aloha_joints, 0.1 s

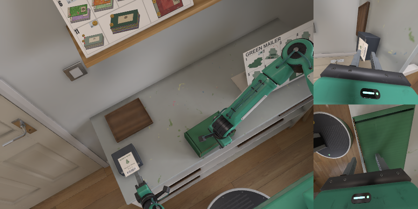R joints 92 15 -125 109 75 -57 7, 458 -27 78, 6 0 -100, 100 4 6, 60. L joints 57 76 -114 122 -41 -57 33, 491 386 96, 92 0 -39, -39 -1 -92, 31. Torso joints 731. Base. Camera 181 282 1186, 48 -12 -87, -47 -87 -14
[0.992, 1.320, -1.982, 2.131, -0.711, -0.988, 0.568, 0.28, 1.603, 0.259, -2.183, 1.906, 1.311, -1.000, 0.125, 0.55, 0.731, 0.000, 0.000, 0.000]

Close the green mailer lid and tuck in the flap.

[0.942, 1.343, -1.989, 2.097, -0.871, -1.027, 0.674, 0.28, 1.598, 0.258, -2.184, 1.900, 1.319, -0.997, 0.113, 0.55, 0.730, 0.000, 0.000, 0.001]
